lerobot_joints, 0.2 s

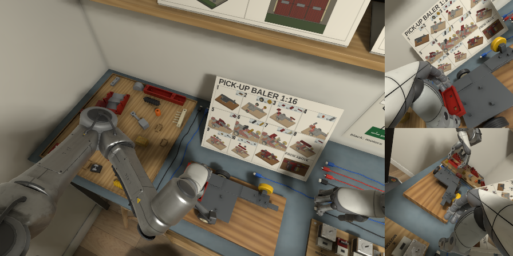R joints 53 55 -45 89 108 -81 -65, 633 -251 148, 0 1 -100, -23 97 1, 40, tips 14 23 134, 25 79 135, 6 79 135, -11 79 131. L joints 53 41 -78 143 26 -116 115, 463 97 142, -1 0 -100, -96 -26 1, 58, tips 12 -13 134, 25 -87 135, 7 -88 136, -11 -46 60. Torso joints 806. Base. Camera 274 -42 852, 42 35 -84, 61 -79 -2
{"right_j1.pos": 53.5, "right_j2.pos": 54.9, "right_j3.pos": -44.6, "right_j4.pos": 89.5, "right_j5.pos": 107.8, "right_j6.pos": -81.3, "right_j7.pos": -65.2, "right_grip.pos": 38, "right_thumb_x.pos": 14.0, "right_thumb_y.pos": 23.0, "right_thumb_z.pos": 134.3, "right_index_x.pos": 24.9, "right_index_y.pos": 78.7, "right_index_z.pos": 135.5, "right_middle_x.pos": 6.2, "right_middle_y.pos": 78.8, "right_middle_z.pos": 135.0, "right_ring_x.pos": -11.3, "right_ring_y.pos": 79.5, "right_ring_z.pos": 131.5, "left_j1.pos": 53.2, "left_j2.pos": 40.7, "left_j3.pos": -78.0, "left_j4.pos": 143.5, "left_j5.pos": 26.1, "left_j6.pos": -116.4, "left_j7.pos": 114.6, "left_grip.pos": 56, "left_thumb_x.pos": 12.4, "left_thumb_y.pos": -13.0, "left_thumb_z.pos": 133.9, "left_index_x.pos": 25.3, "left_index_y.pos": -87.3, "left_index_z.pos": 135.4, "left_middle_x.pos": 6.8, "left_middle_y.pos": -87.5, "left_middle_z.pos": 135.5, "left_ring_x.pos": -10.6, "left_ring_y.pos": -46.3, "left_ring_z.pos": 59.8, "t1.pos": 805.9, "forward.pos": 0.0, "left.pos": 0.0, "turn_left.pos": 0.0}

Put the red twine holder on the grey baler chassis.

{"right_j1.pos": 53.5, "right_j2.pos": 54.9, "right_j3.pos": -44.5, "right_j4.pos": 89.5, "right_j5.pos": 107.8, "right_j6.pos": -81.3, "right_j7.pos": -65.2, "right_grip.pos": 38, "right_thumb_x.pos": 14.1, "right_thumb_y.pos": 22.8, "right_thumb_z.pos": 133.6, "right_index_x.pos": 24.8, "right_index_y.pos": 78.7, "right_index_z.pos": 134.9, "right_middle_x.pos": 6.2, "right_middle_y.pos": 79.3, "right_middle_z.pos": 135.0, "right_ring_x.pos": -11.3, "right_ring_y.pos": 79.5, "right_ring_z.pos": 131.4, "left_j1.pos": 53.6, "left_j2.pos": 39.7, "left_j3.pos": -79.4, "left_j4.pos": 143.1, "left_j5.pos": 25.5, "left_j6.pos": -115.8, "left_j7.pos": 115.3, "left_grip.pos": 42, "left_thumb_x.pos": 14.4, "left_thumb_y.pos": -41.4, "left_thumb_z.pos": 129.0, "left_index_x.pos": 24.2, "left_index_y.pos": -73.9, "left_index_z.pos": 133.6, "left_middle_x.pos": 6.5, "left_middle_y.pos": -73.6, "left_middle_z.pos": 132.6, "left_ring_x.pos": -10.6, "left_ring_y.pos": -46.1, "left_ring_z.pos": 60.6, "t1.pos": 805.5, "forward.pos": 0.0, "left.pos": 0.0, "turn_left.pos": 0.0}
